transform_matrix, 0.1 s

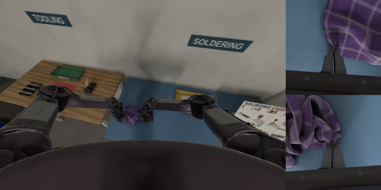R 380 -27 24, 1 0 -100, -16 -99 0, 2. L 390 178 22, 0 0 -100, -14 -99 0, 2. Base. Head 0 57. Camera 126 1 844, 54 0 -84, 0 -100 0
right matrix: 0.987 -0.162 0.007 0.380 -0.162 -0.987 -0.003 -0.027 0.008 0.002 -1.000 0.024; gripper: 0.002
left matrix: 0.990 -0.138 0.004 0.390 -0.138 -0.990 -0.003 0.178 0.005 0.002 -1.000 0.022; gripper: 0.002
base: 0.000 0.000 0.000
head: 0.001 1.000

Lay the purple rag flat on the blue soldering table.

right matrix: 0.993 -0.119 0.024 0.399 -0.119 -0.993 -0.003 -0.040 0.024 0.001 -1.000 0.056
left matrix: 0.995 -0.094 0.012 0.398 -0.094 -0.996 -0.003 0.186 0.012 0.002 -1.000 0.049; gripper: 0.000
